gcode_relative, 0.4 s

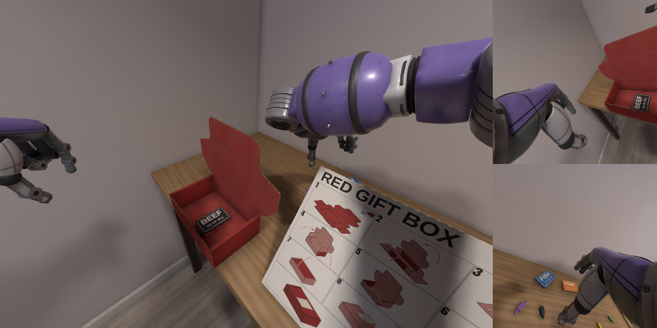R 641 -175 207, 14 -31 -94, 39 -85 34, 87, tips 15 -4 125, 21 98 125, 4 97 125, -13 98 122. L 383 336 284, 14 2 -99, -97 -17 -14, 30, tips 15 -16 125, 15 -78 126, 6 -43 74, -10 -40 66. Base. Head 6 34. Camera 187 9 470, 82 8 -56, 10 -100 0

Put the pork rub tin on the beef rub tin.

T1 G91 G1 X15.1 Y-77.3 Z-49.7 A1.6 B0.8 C5.2 S86.8
T2 G91 G1 X0.0 Y0.0 Z0.0 A0.0 B0.0 C0.0 S29.9
